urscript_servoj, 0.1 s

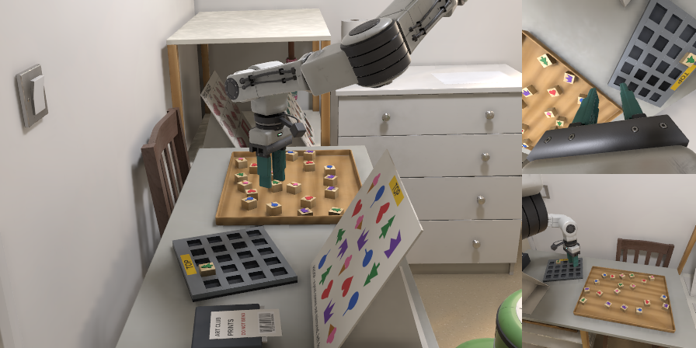R joints -68 77 111 109 -70 -75 -12, 694 71 152, -1 0 -100, 56 83 0, 40. Torso joints 532. Base. Camera 611 1366 660, 8 -93 -36, -100 -7 -3
servoj([-1.1788, 1.3408, 1.9427, 1.8941, -1.2288, -1.3105, -0.2139])
rq_move(147)
set_torso([0.532])
set_base([0.000, 0.000, 0.0000])

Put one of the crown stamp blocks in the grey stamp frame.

servoj([-1.1156, 1.3157, 1.9993, 1.9860, -1.1641, -1.3031, -0.1980])
set_base([0.000, 0.000, 0.0001])
